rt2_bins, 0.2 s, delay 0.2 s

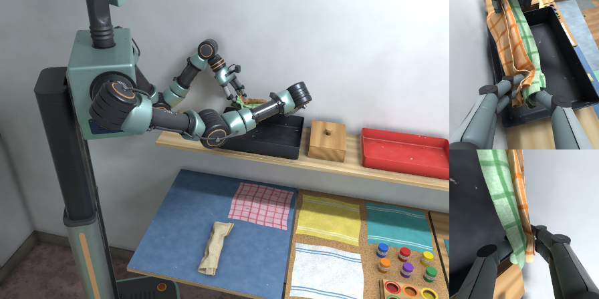R 692 98 1248, 18 78 -60, 33 52 79, 0, tips 0 -8 146, 12 9 148, -12 8 148. L 525 179 1243, 48 -35 -81, -68 -73 -9, 0, tips 0 8 146, 12 -8 148, -12 -9 147. Base. Camera 148 -1186 1975, 19 80 -56, 98 -21 2

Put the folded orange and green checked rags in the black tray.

0 128 128 120 128 128 128 255 128 128 128 128 128 128 128 128 128 128 130 121 130 125 128 255 128 128 128 128 128 128 128 128 128 128 128 128
